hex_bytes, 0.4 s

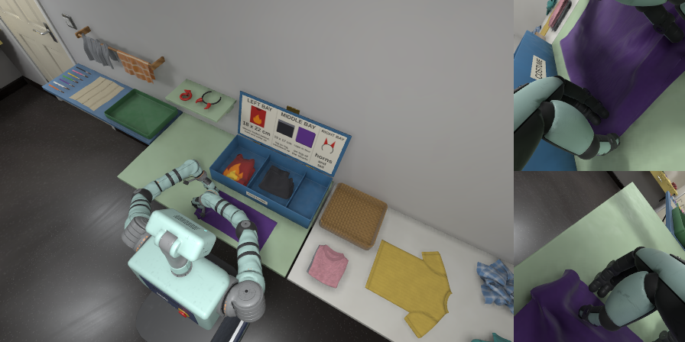R -302 1373 678, 3 100 -2, -86 3 51, 20, tips 13 23 104, 17 53 104, 3 57 105. L -242 1370 779, 6 100 6, -86 2 51, 22, tips 13 -24 104, 18 -57 105, 3 -59 105. Base. Camera 1385, 0 83 56, 100 -1 0

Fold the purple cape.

8007DF7F0800800800FFF80F90C7A27FE74B7C77FF7B27D28047DC825800800800FFF8206B77827F28E47B48008897D3800800800
